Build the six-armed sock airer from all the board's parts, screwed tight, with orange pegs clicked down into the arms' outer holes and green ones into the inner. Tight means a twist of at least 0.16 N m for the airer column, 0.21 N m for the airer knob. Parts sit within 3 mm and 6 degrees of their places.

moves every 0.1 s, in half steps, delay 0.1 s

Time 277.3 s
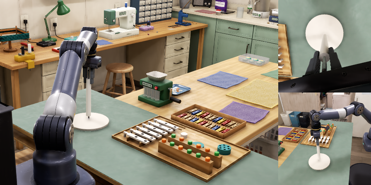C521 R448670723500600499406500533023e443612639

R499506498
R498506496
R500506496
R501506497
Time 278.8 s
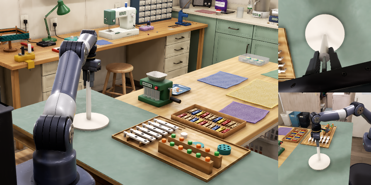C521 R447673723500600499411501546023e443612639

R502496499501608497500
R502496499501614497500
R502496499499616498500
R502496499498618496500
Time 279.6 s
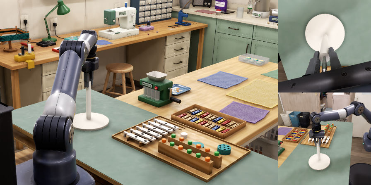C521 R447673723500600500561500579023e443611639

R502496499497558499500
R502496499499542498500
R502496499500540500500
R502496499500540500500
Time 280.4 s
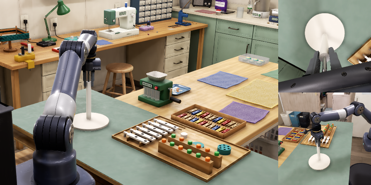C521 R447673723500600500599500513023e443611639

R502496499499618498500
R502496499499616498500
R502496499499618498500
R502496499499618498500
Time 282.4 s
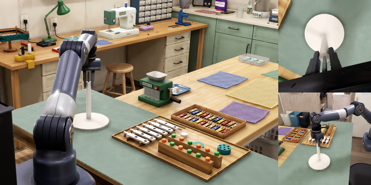C521 R447673723500600500402500480023e443611639

hold
R501498497
hold
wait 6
R501498497500500500510
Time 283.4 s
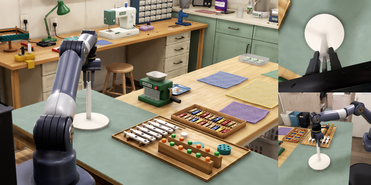C521 R447673723500600500402500480023e443611639

hold
hold
hold
R500498496500494500500
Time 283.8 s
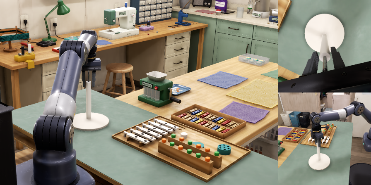C521 R448673723500600500402500480033e443611639

R499498498500468500500
R499496498500438500500
R499498498500412500500
R501498497501394502500
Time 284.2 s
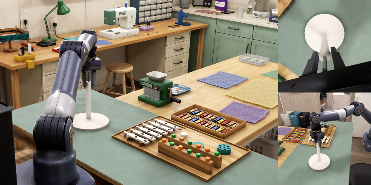C521 R447673723500600499414500450033e443611639

R501498497501386502500
R501496497501384502500
R500496496500382500500
R500498496500382500500
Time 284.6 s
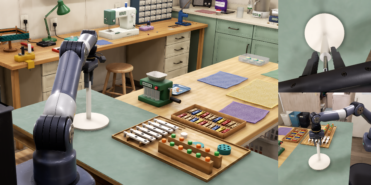C521 R448673723500600499492499400033e443612639

R499498498501382502500
R501498497501384502500
R500498496501386502500
R500496496501382502500
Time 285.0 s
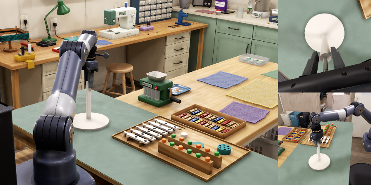C521 R448673723500600499563499423033e443612639

R501498497500382500500
R501498497500382500500
R498498496501384502500
R500498496501384502500
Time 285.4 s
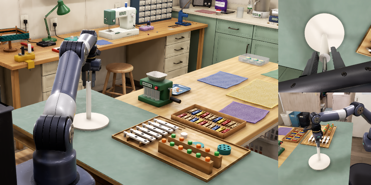C521 R447673723500600499599500511033e443611639

R501498497500384500500
R501498497500384500500
R499498498501382502500
R501496497501382502500
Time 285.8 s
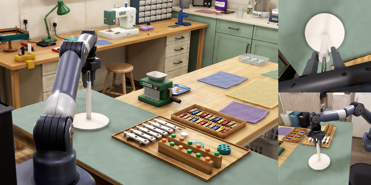C521 R447673723500600499565500576033e443612639

R501498497501382502500
R500498496501384502500
R500498496501384502500
R501496497500384500500
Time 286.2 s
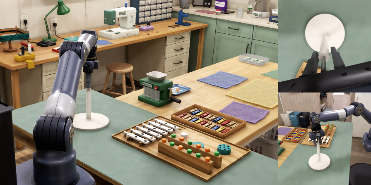C521 R447673723500600499472501596033e443612639

R501498497500380500500
R499498498501388502500
R498498496501404502500
R500498496501428502467
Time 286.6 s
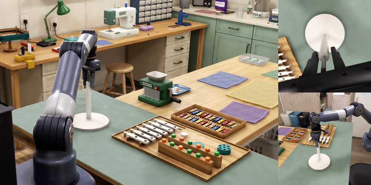C521 R447673723500600499415501552033e443612639

R501498497501462502500
hold
R499498498502498499500
hold
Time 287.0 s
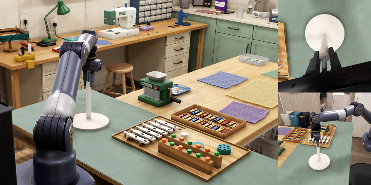C521 R447673723500600499404500529023e443612639

hold
R501498497502530499500
R501498497502562499500
R501498497499588498500
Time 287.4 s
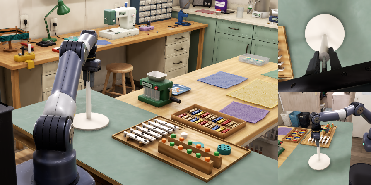C521 R447673723500600499413500549023e443612639

R501498497499608498500
R499498498501614497500
R499498498498616496500
R499498498498618496500
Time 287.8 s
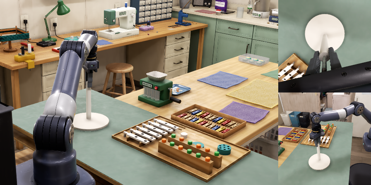C521 R448673723499600500467500594023e444611639

R499498498498620496500
R499498498498618496500
R499498498496616497500
R500498500497618499500
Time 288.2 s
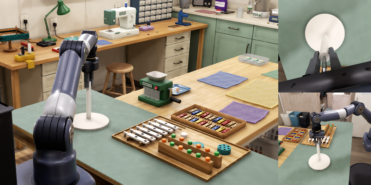C521 R448673723500600500552500586023e444611638

R500498500497618499500
R500498500497618499500
R500498500497618499500
R500498500499618498500
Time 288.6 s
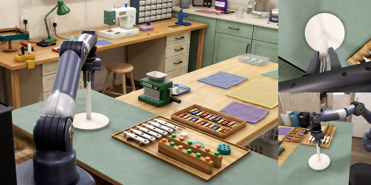C521 R447674723500600499599500515023e443611639

R500498500499618498500
R500498500499616498500
R502498499499618498500
R502498499499618498500
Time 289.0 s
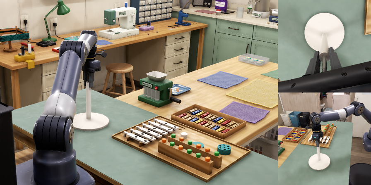C521 R447674723500600499574500433023e443611639

R502498499499616498500
R502498499499618498500
R502498499498618496500
R502498499496618497500
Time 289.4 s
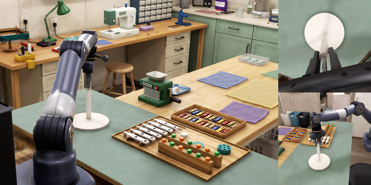C521 R447674723499600500497500400023e443611638

R502498499497620499500
R502498499497616499500
R501498497497616499500
R501498497497598499500
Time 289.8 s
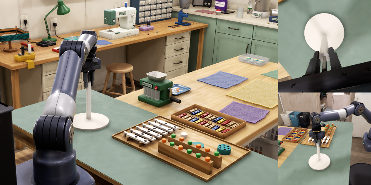C521 R447674723500600500415500448023e443611638

R501498497497574499500
R501498497497544499500
hold
hold
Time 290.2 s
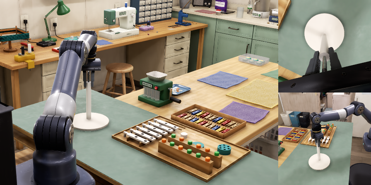C521 R447674723500600500402500481023e443611639

hold
R501498497500500500500
hold
hold
hold
R501498497500500500500
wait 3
R501498497500500500510
hold
hold
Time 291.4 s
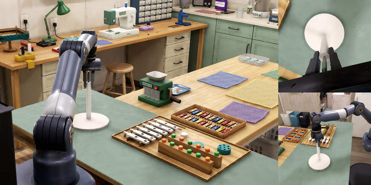C521 R447674723500600500402500482026e443611638

hold
R500498496500492500500
R500498496498466501500
R499498498498438501500
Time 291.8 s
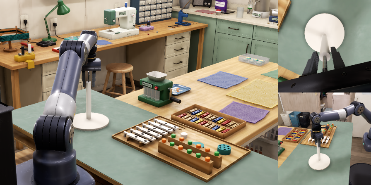C521 R448674723500600500402500480033e443611639

R499498498500410500500
R501496497501392502500
R500496496501384502500
R501498497501382502500
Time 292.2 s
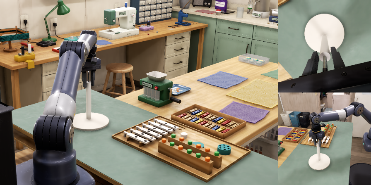C521 R448674723500600499441499419033e443612639

R498498496501384502500
R501498497501382502500
R501498497501380502500
R501498497501384502500
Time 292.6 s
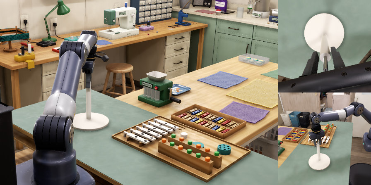C521 R447674723500600499514499401033e443612639

R500498496501384502500
R500496496501382502500
R500496496503382501500
R501498497503384501500
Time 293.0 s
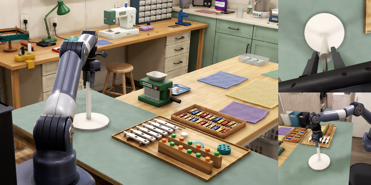C521 R448674723500600499590500457033e443611639

R501498497500382500500
R499500498500380500500
R498498496501384502500
R500496496501384502500
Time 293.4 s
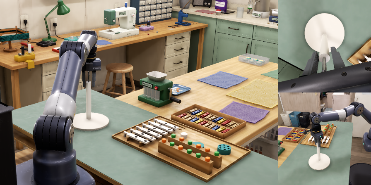C521 R447674723500600499591500542033e443612639

R501498497500382500500
R501498497500382500500
R501498497501382502500
R501498497501384502500
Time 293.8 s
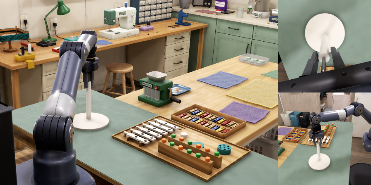C521 R447674723500600499535501594033e443612639

R500498496501384502500
R498498496501382502500
R501496497501382502500
R501498497501388502500
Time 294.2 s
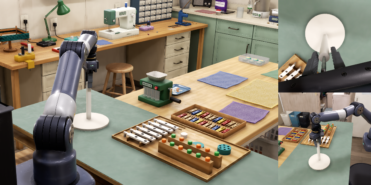C521 R447674723500600499442501581033e443612639

R501498497503404501500
R498498496502426499467
R498496496500460500500
hold
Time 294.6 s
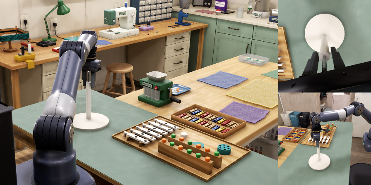C521 R448674723500600499406501534030e443611639

hold
hold
R501498497
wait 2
R501498497500528500500
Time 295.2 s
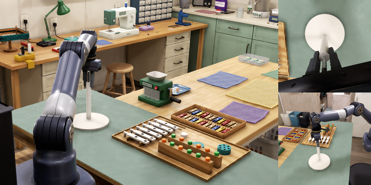C521 R447674723500600499404501529023e443612639

R499498498500562500500
R499498498500588500500
R499498498499608498500
R499498498499616498500
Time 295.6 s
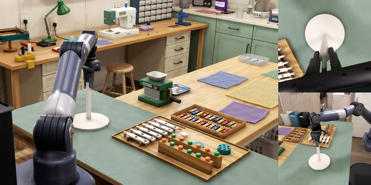C521 R448674723500600499438500578023e443612639

R499498498499618498500
R499498498499616498500
R499498498498618496500
R499498498498618496500
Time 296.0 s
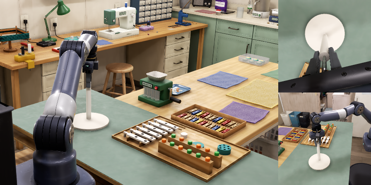C521 R448674723499600500510500600023e444611639

R500498500497618499500
R500498500497618499500
R500498500497618499500
R500498500499620498500
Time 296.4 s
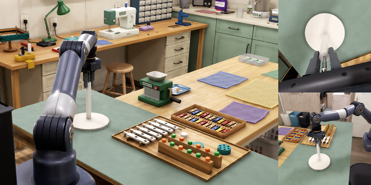C521 R448674723500600500583500555023e443611639

R500498500499616498500
R500498500499618498500
R500498500499618498500
R500498500499618498500
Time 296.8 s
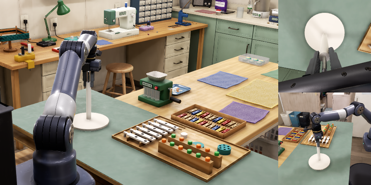C521 R447674723500600499596500472023e443611639

R502498499499618498500
R502498499499618498500
R502498499499616498500
R502498499498618496500
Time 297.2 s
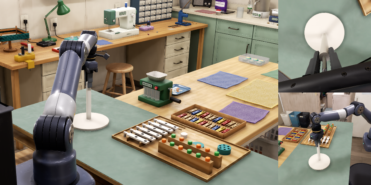C521 R447674723499600500539500408023e443611639

R502498499498616496500
R502498499499618498500
R502498499497618499500
R502498499497618499500
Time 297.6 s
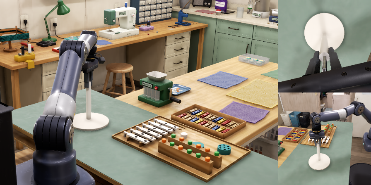C521 R447674723500600500455500411023e443611638

R501498497497616499500
R501498497497598499500
R501498497497576499500
R501498497497544499500
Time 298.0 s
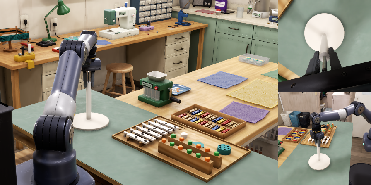C521 R447674723500600500405500468023e443611638

hold
hold
hold
R501498497500500500510
hold
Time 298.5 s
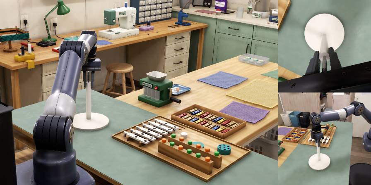C521 R447674723500600500402500481023e443611639

hold
hold
R501498497498484501500
R501498497500456500500
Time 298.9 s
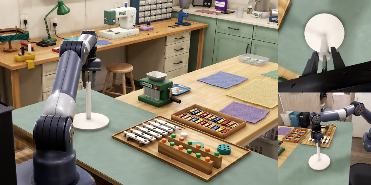C521 R447674723500600500402500481033e443611639

R500500496500426500500
R498496496500402500500
R499498498501388502500
R501498497501384502500
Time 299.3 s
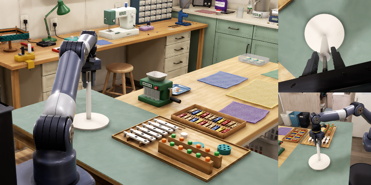C521 R447674723500600499424500435033e443612639

R502498495501384502500
R500496496501384502500
R501498497501382502500
R501498497501382502500
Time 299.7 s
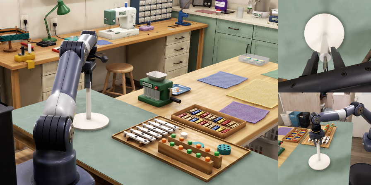C521 R447674723500600499501499400033e443612639

R501498497500380500500
R498496496500380500500
R498498496501384502500
R501498497501384502500
